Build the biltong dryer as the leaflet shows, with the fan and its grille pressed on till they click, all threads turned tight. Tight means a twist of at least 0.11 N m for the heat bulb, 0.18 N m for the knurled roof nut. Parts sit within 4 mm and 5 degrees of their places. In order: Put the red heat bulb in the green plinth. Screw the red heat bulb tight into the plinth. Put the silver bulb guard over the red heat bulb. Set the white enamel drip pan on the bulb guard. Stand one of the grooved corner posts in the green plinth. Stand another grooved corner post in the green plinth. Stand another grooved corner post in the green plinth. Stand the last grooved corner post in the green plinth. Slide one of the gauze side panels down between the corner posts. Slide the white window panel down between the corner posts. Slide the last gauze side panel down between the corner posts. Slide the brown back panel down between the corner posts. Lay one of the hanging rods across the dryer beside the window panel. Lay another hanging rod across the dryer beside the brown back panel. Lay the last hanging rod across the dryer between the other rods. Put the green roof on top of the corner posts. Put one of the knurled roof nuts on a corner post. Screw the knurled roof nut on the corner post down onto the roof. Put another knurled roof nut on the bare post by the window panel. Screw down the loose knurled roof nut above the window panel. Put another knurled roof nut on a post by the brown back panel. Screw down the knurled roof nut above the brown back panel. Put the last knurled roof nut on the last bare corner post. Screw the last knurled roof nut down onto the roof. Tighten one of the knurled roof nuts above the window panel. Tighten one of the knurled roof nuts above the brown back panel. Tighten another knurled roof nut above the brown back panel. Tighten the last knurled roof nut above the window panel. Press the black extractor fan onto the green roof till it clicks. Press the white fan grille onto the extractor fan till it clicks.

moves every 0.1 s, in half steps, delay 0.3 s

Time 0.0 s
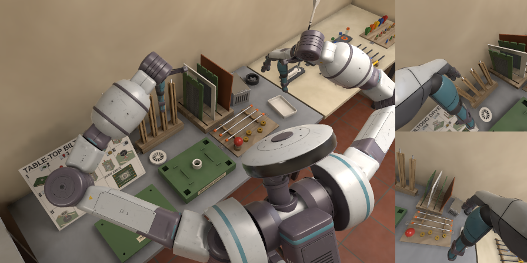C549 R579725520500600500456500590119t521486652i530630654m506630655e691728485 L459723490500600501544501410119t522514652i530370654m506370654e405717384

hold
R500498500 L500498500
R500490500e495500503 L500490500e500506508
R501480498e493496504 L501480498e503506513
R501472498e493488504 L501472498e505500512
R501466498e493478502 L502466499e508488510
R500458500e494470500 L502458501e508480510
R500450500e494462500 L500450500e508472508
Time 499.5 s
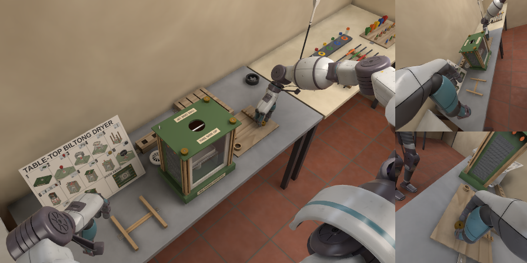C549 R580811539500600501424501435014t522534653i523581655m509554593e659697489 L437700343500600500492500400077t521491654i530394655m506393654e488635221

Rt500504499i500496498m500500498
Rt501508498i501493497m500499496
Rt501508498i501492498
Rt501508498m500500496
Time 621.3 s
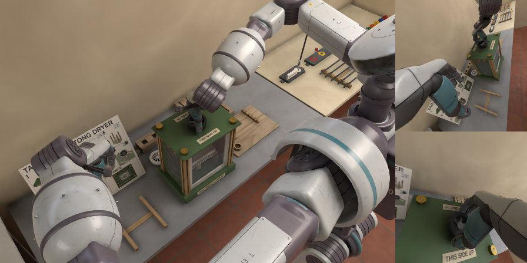C549 R497733468500600500481500598068t522511653i534599655m509600654e578643520 L434700385500600500493500400077t521491654i530394655m506393654e486635264

R500502500
R500504500
R500506500
hold
R500504500
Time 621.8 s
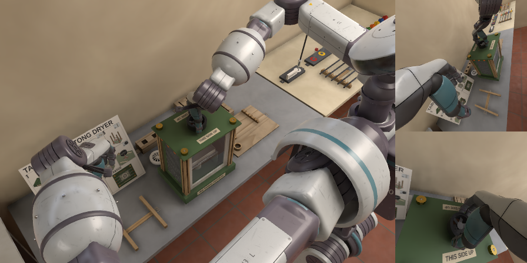C549 R497733468500600500481500598068t522511653i534599655m509600654e578643520 L434700385500600500493500400077t521491654i530394655m506393654e486635264

R500504500
R501506498
hold
R500506500
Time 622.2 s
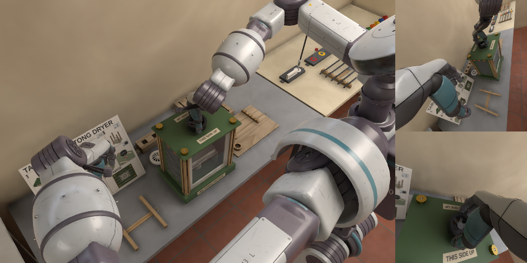C549 R497734468500600500481500598068t522511653i534599655m509600654e578644520 L434700385500600500493500400077t521491654i530394655m506393654e486635264

hold
R500504500502500501500
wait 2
R500506500t503545491i498477496m499478494
R500512500t504552488i498474495m499475493
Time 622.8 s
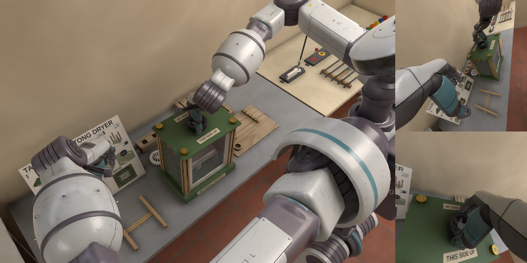C549 R497734468500600500481500598068t522511653i534599655m509600654e578644520 L434700385500600500493500400077t521491654i530394655m506393654e486635264

R500516500t504553487i497473495m499474493
R500522500
R500526500
R502528501
R502530501
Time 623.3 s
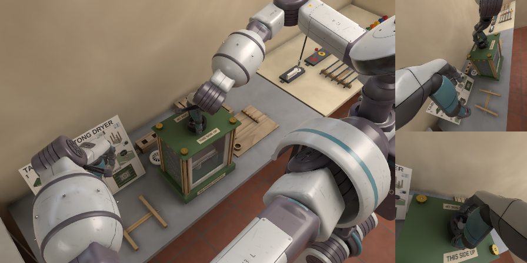C549 R497735468499600500481500598068t521511653i534599655m509600654e578644519 L434700385500600500493500400077t521491654i530394655m506393654e486635264

R502532501
hold
hold
hold
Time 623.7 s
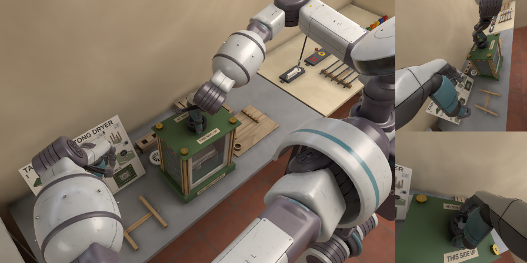C549 R497735468499600500481500598068t521512653i534599654m509600654e578645519 L434700385500600500493500400077t521491654i530394655m506393654e486635264

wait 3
R502530501
hold
hold
R499508502
R500514500
R500510500
R502504499
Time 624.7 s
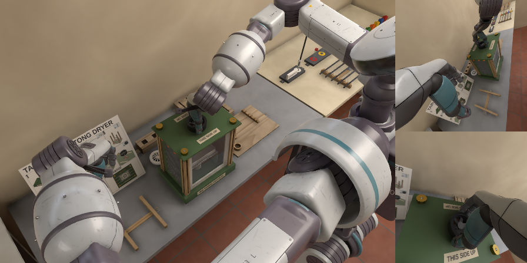C549 R497735468499600500481500598068t521511653i534599654m509600654e578645520 L434700385500600500493500400077t521491654i530394655m506393654e486635264

hold
R502504501
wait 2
Li500499500
Lt500505500i501493501m500497500
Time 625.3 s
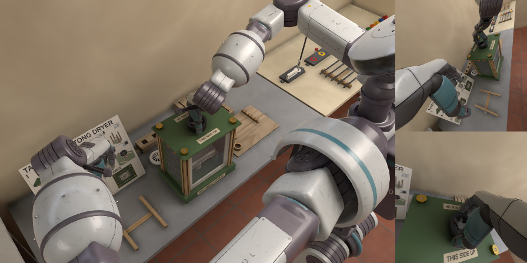C549 R497735468500600500481500598068t521511653i534599655m508600654e578645520 L434700385500600500493500400077t521491654i530394655m506393654e486635264

Lt500514500i502484501m501489501
Lt500520499i503484500m502481500
Lt500518498i503485498m503481500
Lm502487499
hold
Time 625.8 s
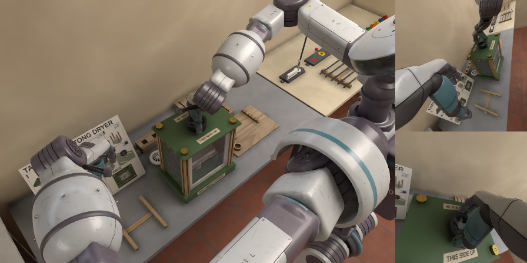C549 R497735468500600500481500598068t521511653i534599655m509600654e578645520 L434700385500600500493500400096t521500654i531381656m507386655e486635264

hold
hold
R500500500500500500500
hold
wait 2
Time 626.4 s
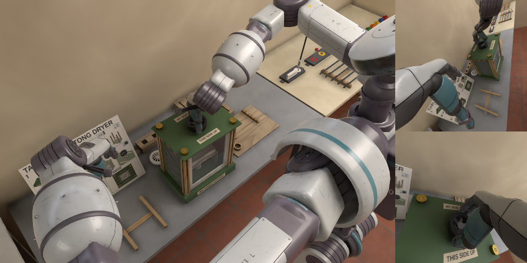C549 R497735468500600500481500598068t521511653i534599655m509600654e578645520 L434700385500600500493500400119t521514652i534370654m509370654e486635264

Rt502533495i499483497m500484496 L502506515500504500500t500493501i500502501m500503500
Rt500506500i500497500m500497500 L505514534499508502500t500489501i500506501m500507500
Rt500499500i500501500m500501500 L512528565501514502500t500487501i500509501m500510500
L516536591501518502500t500494500i500509499m500511500
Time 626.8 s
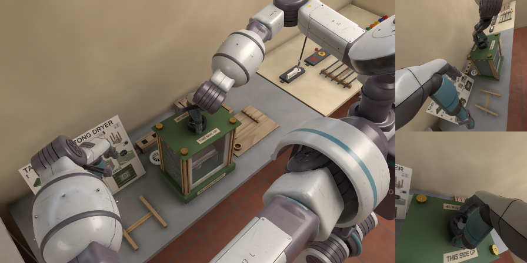C549 R497735468500600500481500598068t521511653i534599655m509600654e578645520 L434700385500600500493500400119t521513652i534370654m509370654e486635264

Rt501500500i499500500 L520544615501524502500t500495500i500506498m500505500
R500498500t500500499i499500500m500501500 L520548629503528505500t500497500i500501499m500505500
R500486500t500497500i500503500m500503500 L522552636502530507500t500497500i500502500m500505500
R500468500t500495500i500508500m500508500 L522550636502528507500t500496500i500503500m500502500
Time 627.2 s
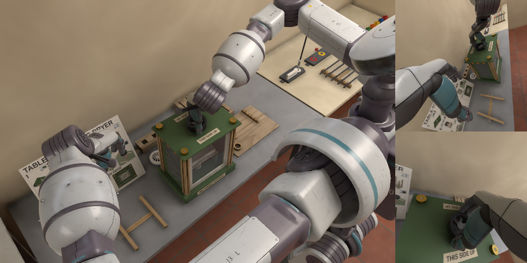C549 R497735468500600500481500598073t521509653i534601655m509602655e578645520 L436705400498600501482501402098t521501653i533383655m509381654e478644270

R502440501500496500500t500494500i500511500m500510500 L525548635502528507500t500489501i500507501m500503500e444604626
R504420501500492500500t500497500i500508500 L525550633505528505500t500500501i500502500m500501500
R505400503500484500500t500499500i500503500m500502500e533434509 L525550635505530505500t500503500
R511398507498478499500t500501500e546430514 L525552635502530507500
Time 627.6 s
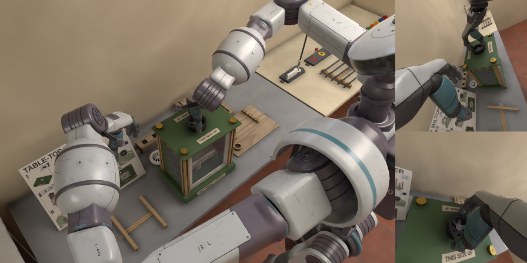C549 R497730468500600500480500598082t521505653i534607655m509608655e579643520 L440715427495600503463501407090t521496653i533386654m509385654e462669292

R528414520498476499500e568442524 L523554632502528507500
R553442534498476499500e589464538 L524560630502526507500
R581470554500474500500e623482551 L524572622504526507500
R604488568498472499500e654496559 L525588612503524505500
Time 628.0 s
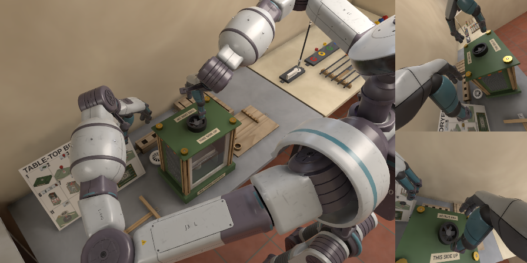C549 R499710469499600500469499595088t521503653i534612655m509612655e585631522 L445725454492599507444501417090t521497653i533387655m509386654e454687320

R614496577498472499500e678504555 L520600588503520505500
R617498576498472499500e686494540 L519610569503516505500
R612496570500472500500e690498525 L513618545503512505500
R608494568500472500500e693512513 L510624525501508502500
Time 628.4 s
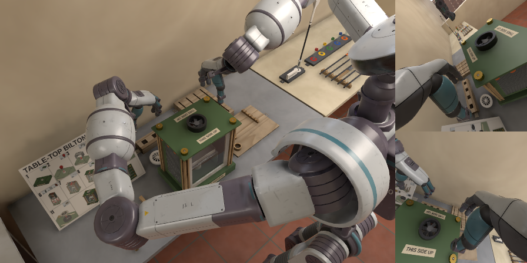C549 R516704480499600500451499587088t521504653i534612655m509612655e608626531 L449741478491599510430501428090t521497653i533387655m509386654e454698346

R606496569499474498500e694530501 L508626508
R606498569499474498500e696538487 L509630498
R606496571498474499500e696542469 L506622493501500502500
R608498569498474499500e692548453 L506612491
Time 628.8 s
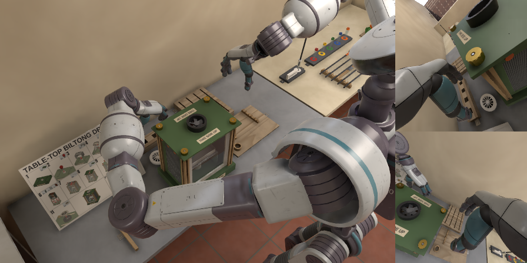C549 R538703495499600501435499576088t521504653i534612655m509612655e647627537 L451764488490599512425500434090t521497653i533387655m509386654e458708358

R608498569498474499500e679556439 L506600491
R607496571500472500500e670560427 L503574495
R609496574500472500500e656564417 L503554495
R614496577500470500500e640566408 L501530496
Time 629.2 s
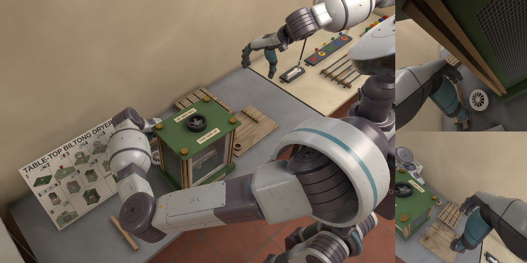C549 R560703510500600500422500563088t521504653i534612655m509612655e686635532 L453789487490599512425500434090t521497653i533387655m509386654e464718360

R618498578498470499500
R622496579498468499500
R624496580500468500500
R621496581501468498500
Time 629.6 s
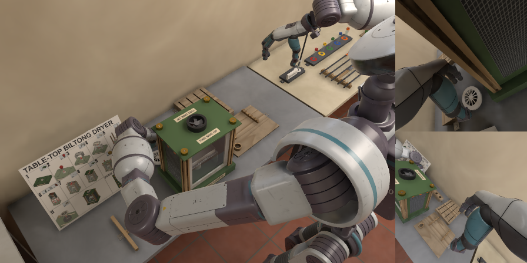C549 R582702525499600500411499545088t521504653i534612655m509612655e719648515 L454799486490599512425500434090t521497653i533387655m509386654e466722360

R621498583501470498500e548540444
R612498577499470498500e529532460
R602498570499472498500e520524472
R579496554501478498500
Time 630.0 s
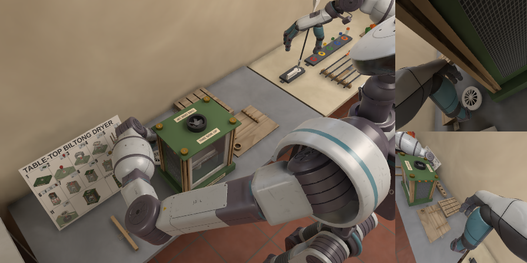C549 R608701541499600500403499525088t521504653i534612655m509612655e737660497 L454798486490599512425500434090t521497653i533387655m509386654e467722360

R554498537501486498500
R528498520501492496500
hold
hold
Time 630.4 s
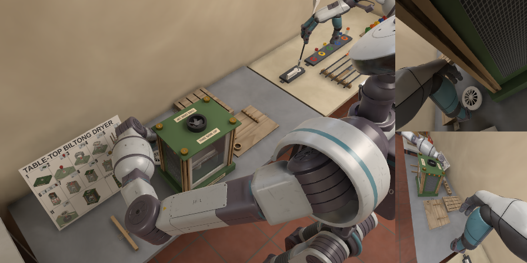C549 R627701554498600500400498508088t521504653i534612655m509612655e743665490 L454799486490599512425500434090t521497653i533387655m509386654e467722360

hold
hold
hold
hold
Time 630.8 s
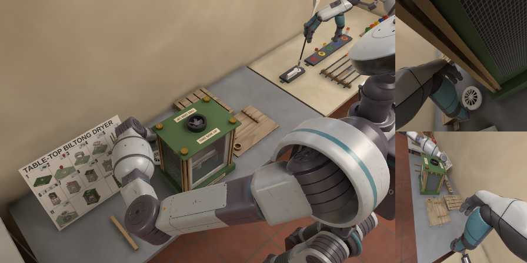C549 R629700556499600500400499506088t521504653i534612655m509612655e743665490 L453798486490599512425500434090t521497653i533387655m509386654e466722360

R501502498
hold
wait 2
L499516502
L499534502
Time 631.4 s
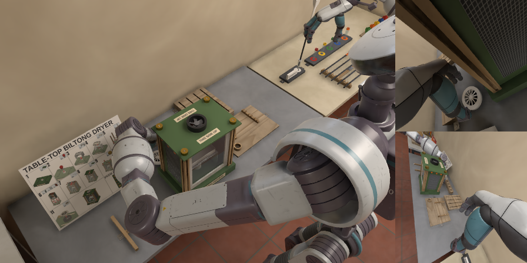C549 R629701556500600500400500506088t521504653i534612655m509612655e743665490 L454798486490599512425500434090t521497653i533387655m509386654e467722360

L500556500
L499562502
L499556502
L500542500
L498520499
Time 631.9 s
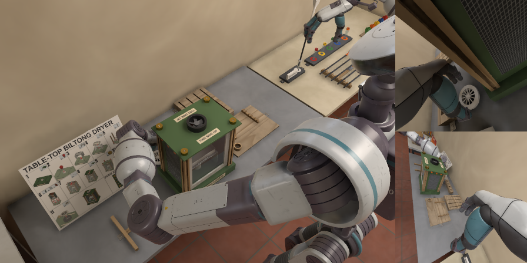C549 R629701556500600500400500506088t521504653i534612655m509612655e743665490 L454805486490599512425500434090t521497653i533387655m509386654e468725362

hold
hold
hold
L500502500t500499500i501502500m500502500
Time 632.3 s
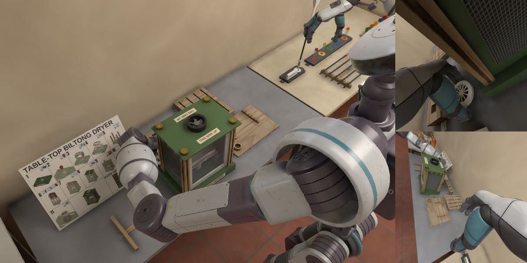C549 R629701556500600500400500506088t521504653i534612655m509612655e743665490 L453813486490599512425501434090t521497653i533387654m509387654e471728365

Lt500495500i500506500m500505500
Lm500505500
Lt500496500i500506500m500505500
Lt500496500i500506500m500505500
Lt500496500i500506500m500505500
Lt500496500i500506500m500505500
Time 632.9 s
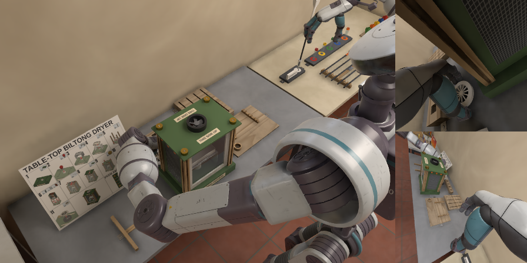C549 R629701556500600500400500506088t521504653i534612655m509612655e743665490 L454813486490599512425501434084t521494653i533390654m509391654e471728365

Lt500496500i500506500m500505500
Lt500501500i501506500m501500500
Li501506501m500499500
Li500506501
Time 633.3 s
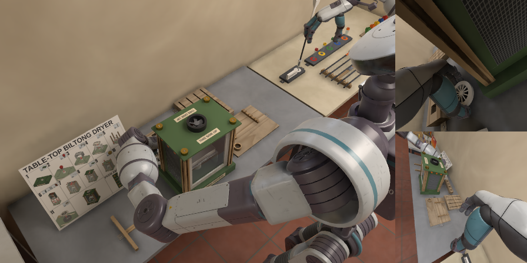C549 R629701556500600500400500506088t521504653i534612655m509612655e743665490 L454813486490599512425501434075t521490653i533394654m509396654e471728365

hold
Lt500496500i500502500m500502500
Lt500487499i500505499m500506499
Lt501479499i499509499m500510499
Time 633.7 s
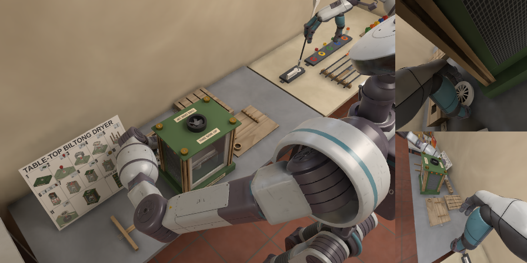C549 R629701556500600500400500506088t521504653i534612655m509612655e743665490 L454813486490599512425501434074t521491653i534397655m509396654e471728365

Lt501479498i499511499m500510498
Lt501478498i499514499m500512498
Lm500513498
hold
Lm500512498
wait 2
L498488499
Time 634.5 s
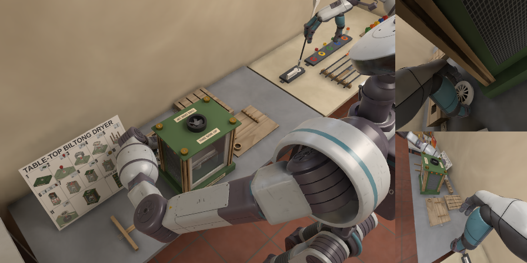C549 R629701556500600500400500506088t521504653i534612655m509612655e743665490 L454813486490599512425501434069t522487653i534398655m509398654e471728365

L498468499
L497434503e476470488
L497410503e471460486
L497388505e469454486
L497380505e468454488
L494372507
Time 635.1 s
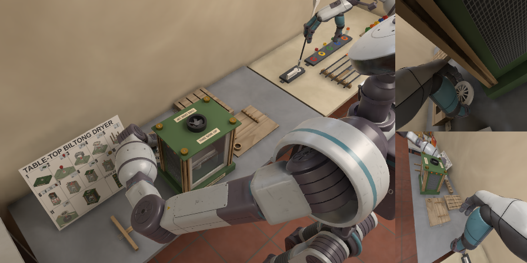C549 R629701556500600500400500506088t521504653i534612655m509612655e743665490 L453807486490599512425500434069t522488653i534399655m509398654e469726363

L495372505
L495370505
L495370505
L496370507e475448508
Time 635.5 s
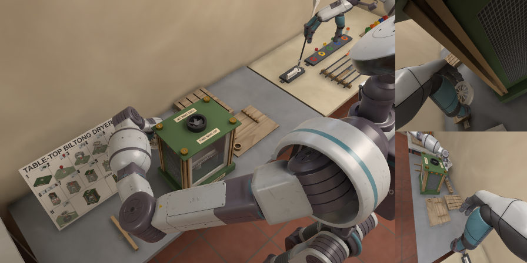C549 R629701556500600500400500506088t521504653i534612655m509612655e743665490 L452783487489599512425500434069t522488653i534399655m509398654e463716360

L497372505e475446508
L506372502e476448504
L522376493e480454499
L546386483e483460487
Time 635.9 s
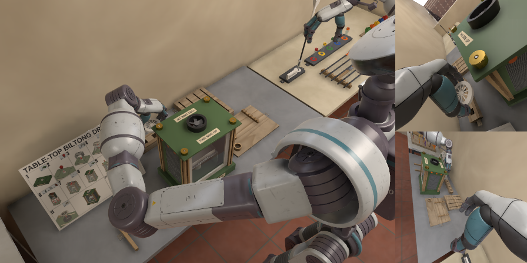C549 R629701556500600500400500506088t521504653i534612655m509612655e743665490 L452756488489599512425500434069t522488653i534399655m509398654e458707359

L566398470
L589424459
L601442452
L610460450
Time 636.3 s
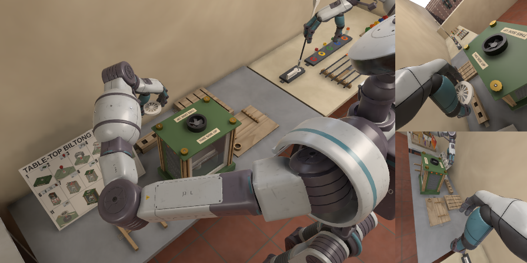C549 R629701556500600500400500506088t521504653i534612655m509612655e743665490 L456731487489599512425500434069t522488653i534399655m509398654e453697358

L613470449499500498500
L608478450e498492468
L597482455e499492473
L575498466e501498480
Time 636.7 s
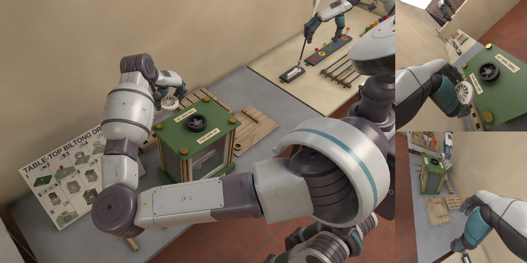C549 R629701556500600500400500506088t521504653i534612655m509612655e743665490 L475718478488599512425499434069t522488653i534399655m509398654e452693350

L552516476
L526542486
L509556496
L502558501
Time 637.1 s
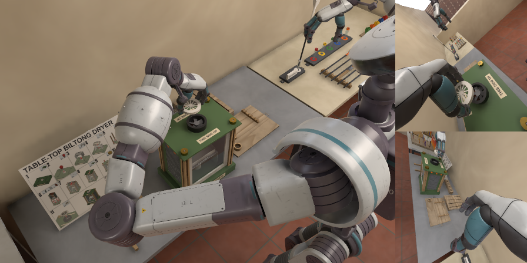C549 R629700556499600500400499506088t521504653i534612655m509612655e743665490 L495714469489599512425499434069t522488653i534399655m509398654e452692345

L500542500
L500522500
L500508500
hold
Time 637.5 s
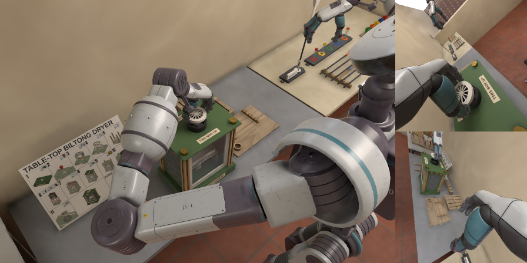C549 R629701556500600500400500506088t521504653i534612655m509612655e743665490 L498724467490599512425500434069t522488653i534399655m509398654e453696342

hold
L500500500
hold
hold
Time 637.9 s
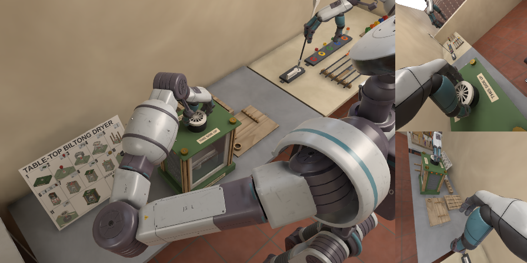C549 R629701556500600500400500506088t521504653i534612655m509612655e743665490 L498727467490599512425500434069t522488653i534399655m509398654e454697341

L502502501
L503504503
L503508503
L501510504
L501510502
L499510502
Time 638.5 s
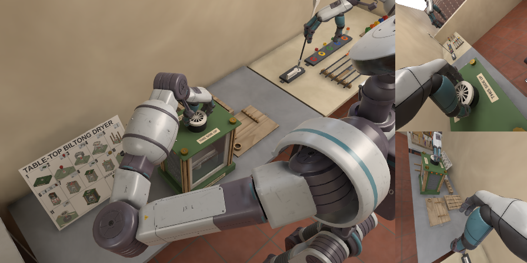C549 R629701556500600500400500506088t521504653i534612655m509612655e743665490 L499727468490599512425500434069t522488653i534399655m509398654e454698342

L500510500
L500510500
L500510500
L500510500
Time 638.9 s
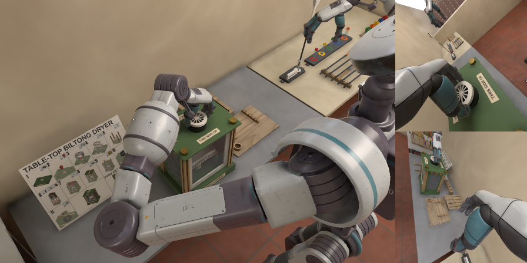C549 R629701556500600500400500506088t521504653i534612655m509612655e743665490 L499729468490599512425500434069t522488653i534399655m509398654e454699342

L500510500
L500500500
hold
hold
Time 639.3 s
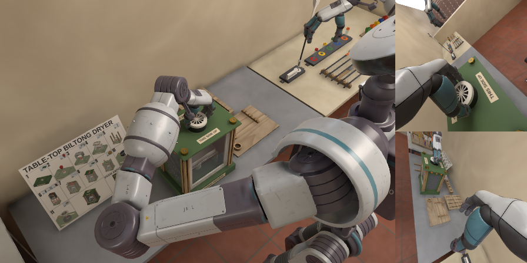C549 R629701556500600500400500506088t521504653i534612655m509612655e743665490 L499730468490599512425500434069t522488653i534399654m509398654e455699341

hold
hold
hold
L498502499t501467495i499517498m499516497
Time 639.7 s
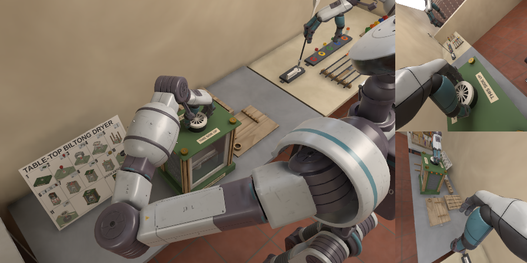C549 R629701556500600500400500506088t521504653i534612655m509612655e743665490 L499730468490599512425500434069t521488653i534399654m509398654e455699342

L498508499t503451488i498525496m499524494
L500514500t504447486i498527495m499526493
L500518500t504447486i498528495m499527493
L500524500
L500528500
